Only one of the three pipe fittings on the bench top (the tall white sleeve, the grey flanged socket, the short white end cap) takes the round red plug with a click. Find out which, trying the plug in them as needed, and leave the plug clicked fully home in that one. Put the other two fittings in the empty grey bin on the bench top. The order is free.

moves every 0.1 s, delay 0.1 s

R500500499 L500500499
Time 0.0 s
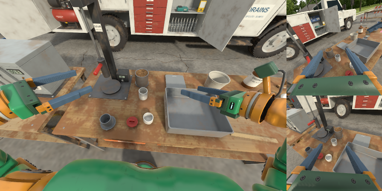C552 R543568311454549574589523540080e588582248 L451554308563525574574511433080e411587249

R500502499 L500502499
R500507499e500507500 L500507499e500507500
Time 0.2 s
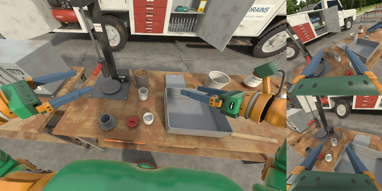C552 R543569311454549574589523540080e588582247 L451555308563525574574511433080e411588249

R501514499e500515501 L500514498e499514500
R501520499e500521500 L501520498e500520500
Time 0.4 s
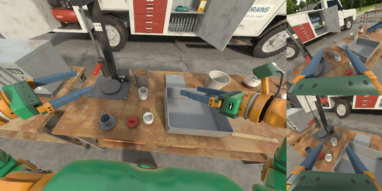C552 R543569311454549574589523540080e588583248 L451555308563525574574511433080e411588249

R500525499e498525497 L501525499e503525499
R500525498e498525497 L500525499e503525499
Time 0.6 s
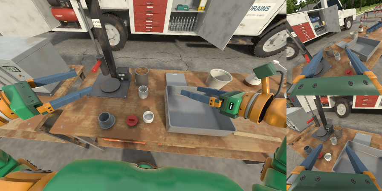C552 R543570311454549574589523540080e588583247 L452556308563525574574511433080e412588248

R500522498e500522499 L500522499e501522500
R500520498e501520501 L500520498e499520500
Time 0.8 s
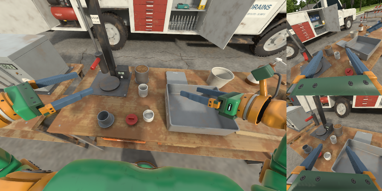C552 R543570311454549574589523540080e588584247 L451556308563525574574511433080e412589248

R500520499e500520500 L500520499e499520500
R500521499e500521500 L500520499e500520500
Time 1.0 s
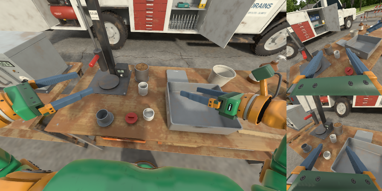C552 R543570311454549574589523540080e588584247 L451556308563525574574511433080e412589248

R500520499e500520500 L500519499e499520500
R500519499e501519501 L500519499e499520500
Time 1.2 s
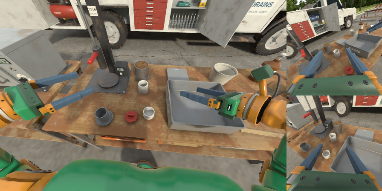C552 R543570311454549574589523540080e588584247 L451556308563525574574511433080e412589248

R500519499e501519500 L500520498e500520500
R500519499e500520500 L500519498e500520500
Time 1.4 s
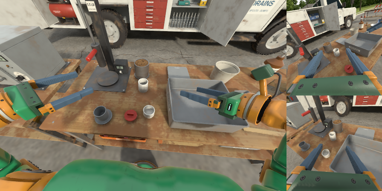C552 R543570311454549574589523540080e588584247 L451556308563525574574511433080e412589248

R500517498e501518501 L500517499e498517501
R500512498e503512504 L500512499e495512502
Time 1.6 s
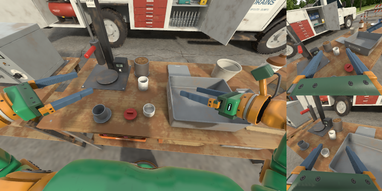C552 R543569311454549574589523540080e588583247 L451555308563525574574511433080e412588248

hold
hold
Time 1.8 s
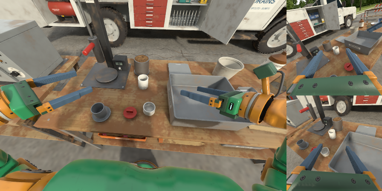C552 R543568311454549574589523540080e589582248 L451554308563525574574511433080e410587249

R501500499
hold
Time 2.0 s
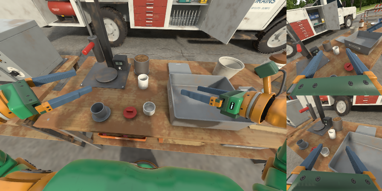C552 R543568311454549574589523540080e588582248 L451554308563525574574511433080e411587249

hold
L505509500498502502500
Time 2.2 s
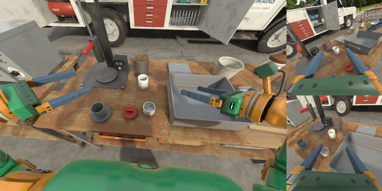C552 R543568311454549574589523540080e588582248 L451554308563525574574511433080e411587249

L510518502496504504500
L514528503493505507500
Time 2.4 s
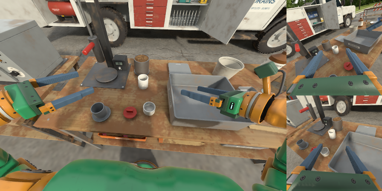C552 R543568311454549574589523540080e588582248 L454558308564529571571511431080e411588248

R500500499 L518536503491507509500
L520540503489508510500
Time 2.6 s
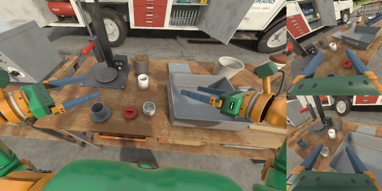C552 R543568311454549574589523540080e588582248 L457565309566537566567511427080e411588248

L521542503489508511500
L520542503489508511500
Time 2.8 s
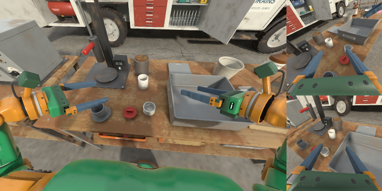C552 R543568311454549574589523540080e588582248 L462574310566548558561510422080e410586248

L520542503489509511500
L520542503489509511500
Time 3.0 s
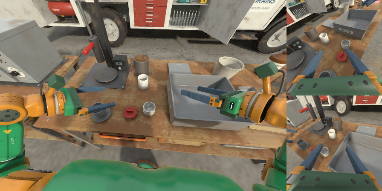C552 R543568311454549574589523540080e588582248 L467583311566557549555508417080e408584250

L519542503489508511500
L517540503490507511500
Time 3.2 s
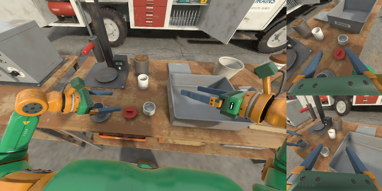C552 R543568311454549574589523539080e588582248 L471593312564566539549505413080e407580255

L515536502491506510500
L512527501493505507500
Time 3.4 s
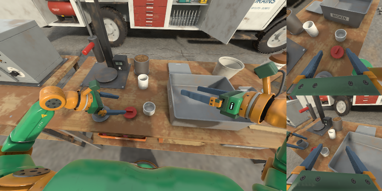C552 R543568311454549574589523539080e588582247 L475601313560573531544502410080e409580260

L508518501495504505500
L503508500498502503500
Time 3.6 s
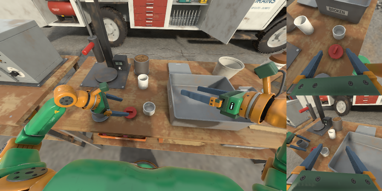C552 R543568311454549574589523539080e588582247 L477605313559577526541500409080e411581263

L500502499
hold
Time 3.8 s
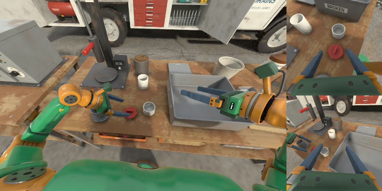C552 R543568311454549574589523540080e588582247 L477605313558577526540500408080e411581264

L500500499
L501501500500500500471
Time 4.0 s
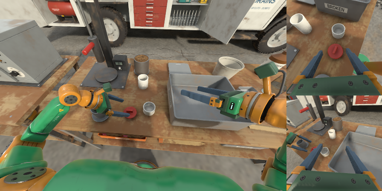C552 R543568311454549574589523540080e588582248 L477605313558577526540500409080e411581264

L504508501500498500500
L506516501500497500500
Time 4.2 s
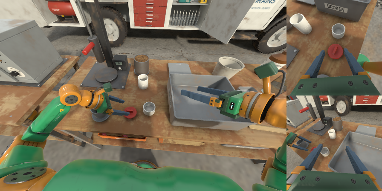C552 R543568311454549574589523540080e588582247 L478607314558577526542500409051e412582264

L508519501500497500500
L508519502500496500500
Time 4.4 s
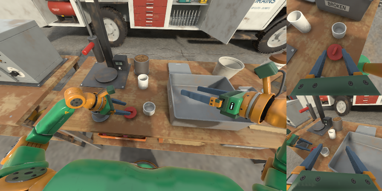C552 R543568311454549574589523540080e588582247 L480611314557577527544500410051e413584263

L507516502
L505512500501498500500
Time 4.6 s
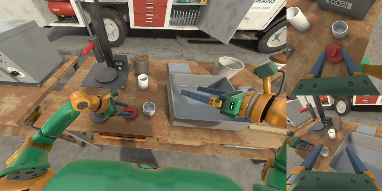C552 R543568311454549574589523540080e588582247 L482615315556577529546500411051e415586263

L502507499
hold
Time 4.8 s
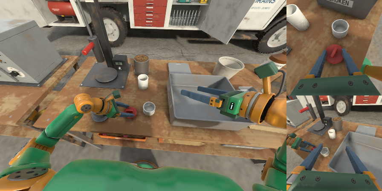C552 R543568311454549574589523540080e588582247 L482617315556577530547500412051e415587262

hold
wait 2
L500500499500500500460
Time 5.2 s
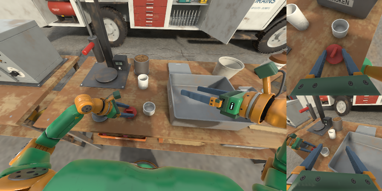C552 R543568311454549574589523540080e588582247 L482617315556577530547500412051e415587262

L500500499500500500460
L500499499500500500460
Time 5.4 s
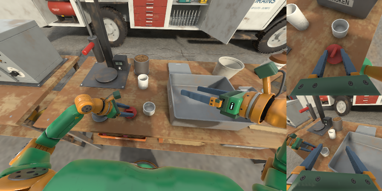C552 R543568311454549574589523540080e588582247 L482617315556577530547500412021e415587262

L499499499500500500479
hold
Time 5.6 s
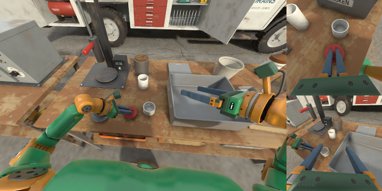C552 R543568311454549574589523540080e588582247 L482617315556577530547500412009e415587262

hold
L500499499
L500491500
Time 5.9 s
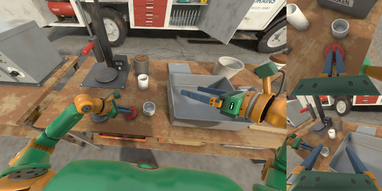C552 R543568311454549574589523540080e588582247 L482617315556577530547500412009e415587262

L498481499500499500500
L489471498500495500500
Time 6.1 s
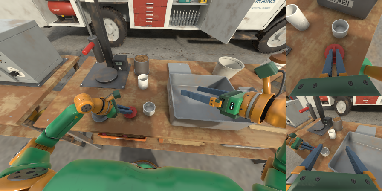C552 R543568311454549574589523540080e588582247 L482614315556577530547500412009e415586264

L480465496500490499500e488486498
L471465493500487499500e483483491
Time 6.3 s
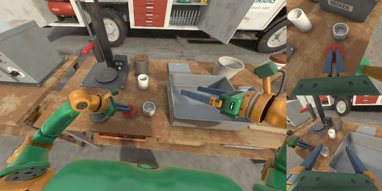C552 R543568311454549574589524540080e588582247 L479607314554578533551500414009e412582263

L465469492500486500500e480479484
L460477491500486500500e481482474
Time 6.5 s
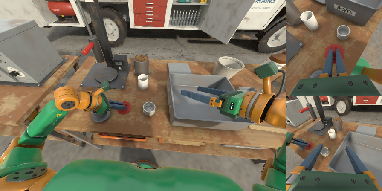C552 R543568311454549574589524540080e588582247 L472599313551577538560500420009e407578260

L456486490500487500500e489496468
L453494489500487500500e500513469
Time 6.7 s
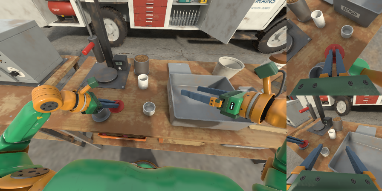C552 R543568311454549574589524540080e588582248 L463595311547577543568500427009e405577253

L451499488499487501500
L453501489499487501500
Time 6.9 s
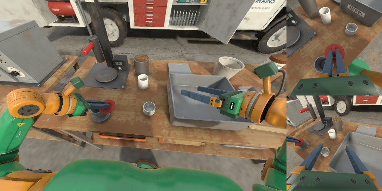C552 R543568311454549574589523540080e588582248 L453594309543576548575499433009e406582247

L456502490499488501500e506510478
L466502491499491502500e501501481
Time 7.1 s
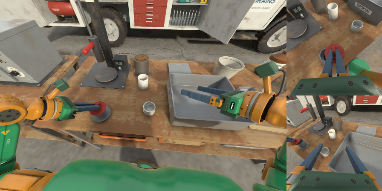C552 R543568311454549574589523540080e588582248 L443594307539576551580499440009e408584242

L477502494499494502500e500499487
L488501497500497501500
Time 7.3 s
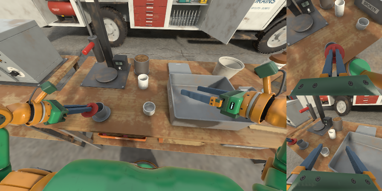C552 R543568311454549574589523540080e588582248 L437594306535577553584500445009e408584239

hold
L500500499500499500500
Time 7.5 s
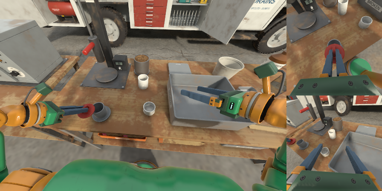C552 R543568311454549574589523540080e588582248 L435595305534577554584500446009e408585239

hold
hold
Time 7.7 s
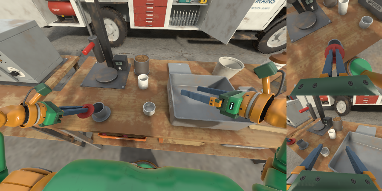C552 R543568311454549574589523540080e588582248 L435595305534577554585500447009e408585238

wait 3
L500499498
L500499498
